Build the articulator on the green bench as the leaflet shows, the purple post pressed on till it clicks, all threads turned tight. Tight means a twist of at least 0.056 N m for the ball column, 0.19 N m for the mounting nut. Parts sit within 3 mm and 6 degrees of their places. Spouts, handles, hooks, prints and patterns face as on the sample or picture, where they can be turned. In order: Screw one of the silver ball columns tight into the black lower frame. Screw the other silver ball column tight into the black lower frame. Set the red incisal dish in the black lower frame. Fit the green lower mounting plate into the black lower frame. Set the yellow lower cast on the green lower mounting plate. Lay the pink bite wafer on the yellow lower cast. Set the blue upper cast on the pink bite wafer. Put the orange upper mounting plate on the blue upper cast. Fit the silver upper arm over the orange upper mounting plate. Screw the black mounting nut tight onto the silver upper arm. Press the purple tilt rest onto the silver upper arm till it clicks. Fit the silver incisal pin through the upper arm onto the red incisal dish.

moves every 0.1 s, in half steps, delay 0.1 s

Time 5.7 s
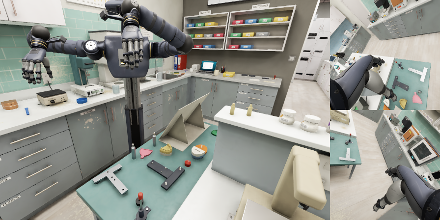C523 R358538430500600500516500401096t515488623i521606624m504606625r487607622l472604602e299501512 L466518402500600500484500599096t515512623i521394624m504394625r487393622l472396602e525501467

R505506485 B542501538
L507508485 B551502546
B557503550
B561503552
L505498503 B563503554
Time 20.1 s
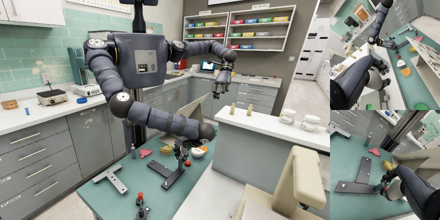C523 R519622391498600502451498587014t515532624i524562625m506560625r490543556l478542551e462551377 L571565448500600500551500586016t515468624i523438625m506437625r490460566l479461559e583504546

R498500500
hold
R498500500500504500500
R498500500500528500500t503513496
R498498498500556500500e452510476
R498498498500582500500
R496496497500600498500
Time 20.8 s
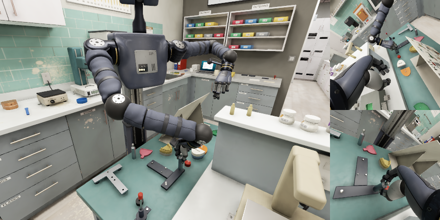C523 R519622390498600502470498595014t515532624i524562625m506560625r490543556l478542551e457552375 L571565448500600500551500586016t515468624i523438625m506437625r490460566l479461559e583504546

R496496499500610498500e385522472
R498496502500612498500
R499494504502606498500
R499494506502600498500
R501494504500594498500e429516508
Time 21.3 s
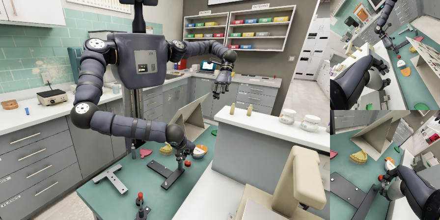C523 R518622390500600502562498579014t516532624i524562625m506560625r490543556l478542551e429558370 L571565448500600500551500586016t515468624i523438625m506437625r490460566l479461559e583505546

R502494502500588498500
R502494498500586498500
R503496496500588498500
R501496494498592500500m499497499
R498498498498598500500
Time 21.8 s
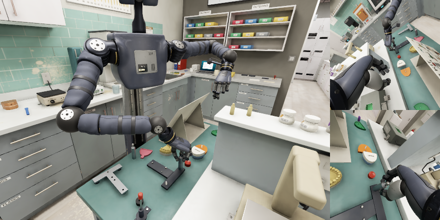C523 R518622390502600502600498507014t516532624i524562625m506559625r490543556l478542551e415565375 L571565448500600500551500586016t515468624i523438625m506437625r490460566l479461559e583505546

R496498501498606500500
R497500505498612500500
R498500508498612500500
R498500508498612500500
R500500508500612502500t500512496i498490497e592532597
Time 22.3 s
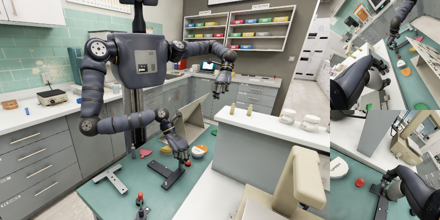C523 R518622390503600499562497421014t516532624i524562625m505559625r490543556l478542551e421585400 L571565448500600500551500586016t515468624i523438625m506437625r490460566l479461559e583505546

R501500506500598502500e592514576
R502500502500578502500
R502500500500550502500
R500500500500522502500
R500500498
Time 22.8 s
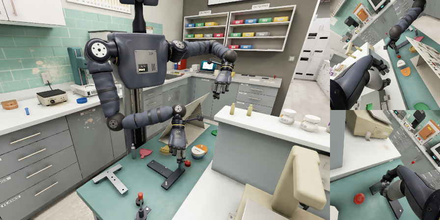C523 R518622391501600497488497401014t515532624i524562625m505559625r490543556l478542551e440589419 L571565448500600500551500586016t515468624i523438625m506437625r490460566l479461559e583504546

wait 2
Ri499493498
R500500500t501506499i500497499m500499500
Rt500499500i500501500m500501500
Rt500498500i500502500m500502500
Rt500497500i499503500m500503500
Rt500496500i500504500m500504500
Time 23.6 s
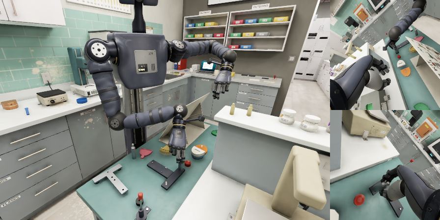C523 R518622391500600497485497401017t515530624i524563625m505560625r490543556l478542551e442589419 L571565448500600500551500586016t515468624i523438625m506437625r490460566l479461559e583504546

Rt500496500i500504500m500506500r500499502l500499501
Rt500498500r500498506l500499503
Rm501503500r500499504l500499503
Rr500497504l501498506
Rr500498504
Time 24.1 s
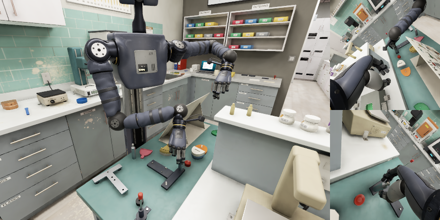C523 R518622391500600497485497401027t515526624i524568625m506567625r490542560l478541554e442589419 L571565448500600500551500586016t515468624i523438625m506437625r490460566l479461559e583504546

R500500502
Rl500500502e499498485
R500500500502480500500r500500502e482494459
R499500496506452501500
R497502495506426501500r500501501e435490438
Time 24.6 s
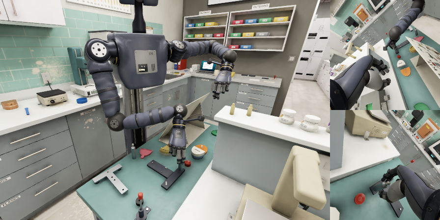C523 R518622391500600497491498400027t515526624i524568625m506567625r490539565l479539559e440588415 L571565449500600500551500586016t515468624i523438625m506437625r490460566l479461559e583505546

R496500499502404500500
R496498501500392500500e415476427
R498498500500390500500
R501496496500390498500
R501496494502390498500
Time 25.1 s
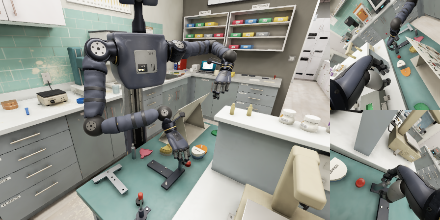C523 R518622391499600500570500429027t515526624i524568625m506567625r490540566l479539559e421583397 L570565448500600500551500586016t515468624i523438625m506437625r490460566l479461559e583504546

R502498492502394500500
R504498493502400500500
R505496495502404498500
R504496499502408498500
R505496503502412498500
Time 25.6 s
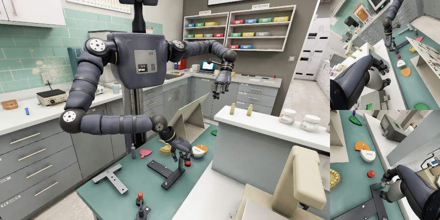C523 R518622390499600499599501517027t515526624i524568625m506567625r490540566l479539559e417564374 L571565448500600500551500586016t515468624i523438625m506437625r490460566l479461559e583504546

R505498505502410498500
R501500506500406498500
R499500504500400500500
R498500502500394500500
R498500500502390500500
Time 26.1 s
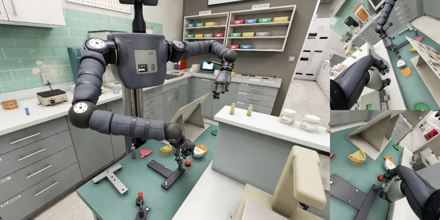C523 R518622391500600499551501586027t515526624i524568625m506567625r490540566l479539559e433556369 L571565448500600500551500586016t515468624i523438625m506437625r490460566l479461559e583504546

R500502498500390500500i500499500
R500502498500400500500t500505500i500495500m500495500
R500502500500418502500i500495500e579476524
R498502502498448502500t500505500i500495500m500495500
R498502502498478502500t500504500i500495500m500495500
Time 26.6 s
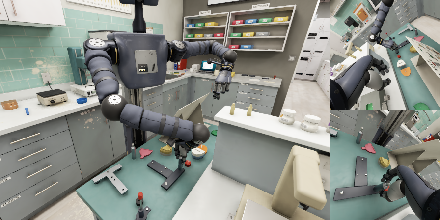C523 R518622391500600501462499592020t515529624i524564626m506564625r490540566l479539559e457551375 L571565448500600500551500586016t515468624i523438625m506437625r490460566l479461559e583505546

R498502502500512500500t500503499i500499499m500499499
R498500500500544500500t501508497i499497498m500498498r500500498l500500498
R498500500500572500500t502514496i499496498m500496498r500500497l501500497
R500498500500594500500e412520473
R500496502500606500500i499495499r500500497l501501497
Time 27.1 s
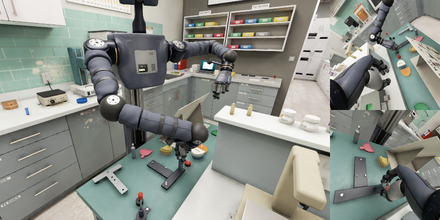C523 R518623391500600500481500598015t515531624i523561625m506561624r491540564l479539558e452553373 L571565448500600500551500586016t515468624i523438625m506437625r490460566l479461559e583505546

R499496504500610500500i499494499m499494498r499500497
R501496504500610498500t501513496i499493498l500500498e400512488
R503494505500606498500r500500497l500500498e411514498
R504494503500600498500e422536521
R504494499500596498500m500494498r500501497l500501498
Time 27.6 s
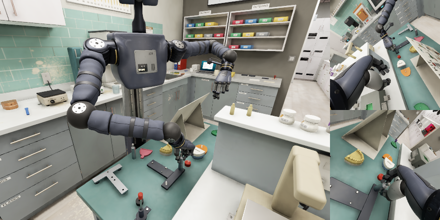C523 R518622391499600500572501570014t515532624i524560625m506561625r490540560l479540554e427558369 L571565448500600500551500586016t515468624i523438625m506437625r490460566l479461559e583504546

R505494495498594498500e451544537
R504496493498594498500
R500498492500598498500t501514496r500501499l500501499
R497498495498604500500
R496498499498608500500
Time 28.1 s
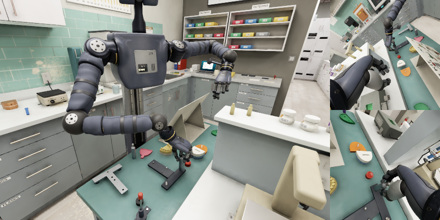C523 R519622390500600501599500489014t515532624i524560625m506561625r490541557l478541552e415571381 L571565448500600500551500586016t515468624i523438625m506437625r490460566l479461559e583504546

R495500503500612500500r499502499
R495502505500612502500
R496502507500612502500e579542594
R497502505500610502500e588526586
R497500504500596502500
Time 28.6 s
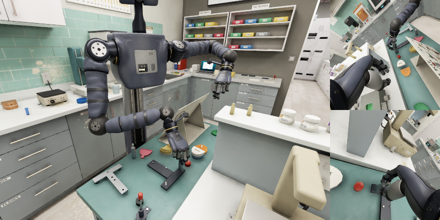C523 R518622390501600501542500409014t515532624i524561625m506561625r490543556l478542551e427587407 L571565448500600500551500586016t515468624i523438625m506437625r490460566l479461559e583504546

R500502502499576504500e570500545
R500502500500546502500
R498500498
R498500498
Rt500513496m500493497
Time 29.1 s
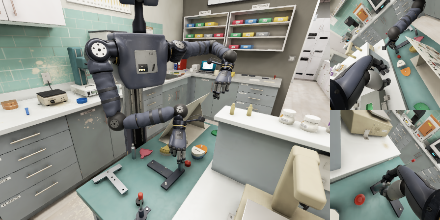C523 R518623391501600500486500401014t515532624i524561625m506561625r490543556l478542551e441589418 L571565448500600500551500586016t515468624i523438625m506437625r490460566l479461559e583505546

R498500498500500502500
hold
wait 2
Rt500508498i499496499m500496499
Rt500501500i500499500m500499500
Rt500499500i500501500m500501500
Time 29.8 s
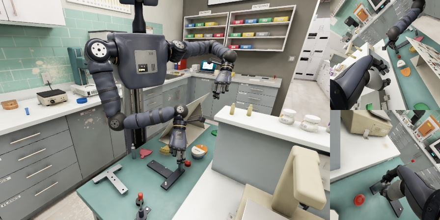C523 R518622390500600500486500401015t515530624i524561625m506560625r490543556l478542551e442588418 L571565448500600500551500586016t515468624i523438625m506437625r490460566l479461559e583505546

Rt500498500i500503500m500503500
Rt500497500i500504500m500504500
Rt500497500i500504500m500505500
Rm500503500
Ri500502500m500503500r500499502l500500502
Ri500502500r500498506l500499503
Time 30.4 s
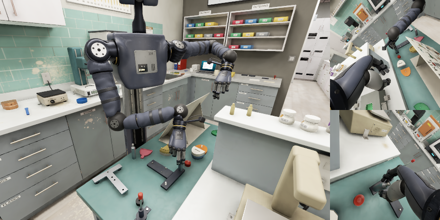C523 R518623390500600500486500401024t515526625i524565625m506566625r490543556l478542551e442588417 L571565448500600500551500586016t515468624i523438625m506437625r490460566l479461559e583505546

Rr500499504
Rr501497504l501498505
Rr501498504
R500500502500490500500l500500503
R500500502500466500500r500500502l500500502e469500473
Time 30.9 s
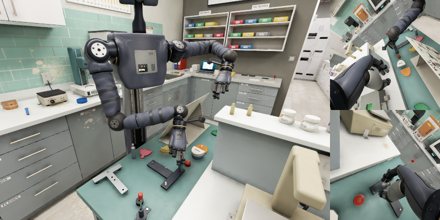C523 R518623390500600500486500401027t515526625i524567625m506568625r490539563l479539557e442588418 L571565448500600500551500586016t515468624i523438625m506437625r490460566l479461559e583505546

R500500500500440500500r500500502
R498500500500416498500r499501502
R496500501502400498500e414480423
R496498499500394500500
R498496498500394500500
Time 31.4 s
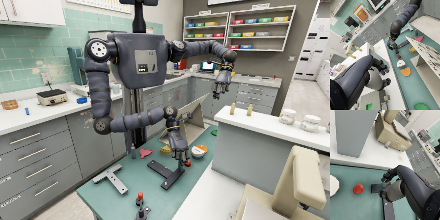C523 R518623391500600500545500411027t515526625i524567625m506568625r490540566l478539559e427587405 L571565448500600500551500586016t515468624i523438625m506437625r490460566l479461559e583504546

R501498496502394498500e446440405
R503498495502396498500
R502498492502398500500
R503496495502400498500
R505496497502406498500
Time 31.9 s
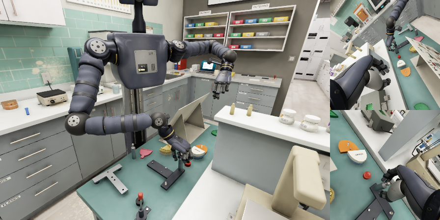C523 R518623390499600500599501487027t515526625i524567625m506568625r490540566l478539559e415571381 L571565448500600500551500586016t515468624i523438625m506437625r490460566l479461559e583504546

R506496499502412498500
R505498503502412498500
R503498507500410500500
R499500506500406500500
R498500502502400500500
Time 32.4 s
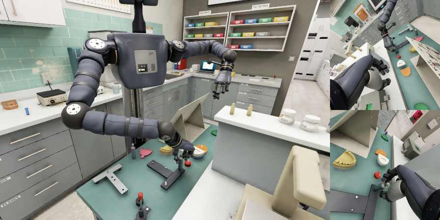C523 R519622390499600499575501566027t515526625i524567625m506568625r490540566l478539559e426557369 L571565448500600500551500586016t515468624i523438625m506437625r490460566l479461559e583504546

R498500500502394500500e596480508
R500500500500394500500
R500502498500404500500t500506500i500496500m500495500
R500502498500420500500
R500502500500446500500t500506500i500496500m500495500
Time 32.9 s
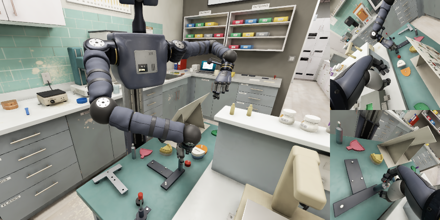C523 R518622390500600500492500600024t515527625i524567625m506567625r490540566l478539559e449553372 L571565448500600500551500586016t515468624i523438625m506437625r490460566l479461559e583504546

R498502500498476500500t499500500i500496500m500495500
R498502500498508502500i500496500
R498500500500538502500t500504499i499500500m500499500e468504487
R498500500500566500500t501511497i499499499m500498498r500500498l501500499
R498500500500590500500t502516495i499496498m500495497r500500497l501500497
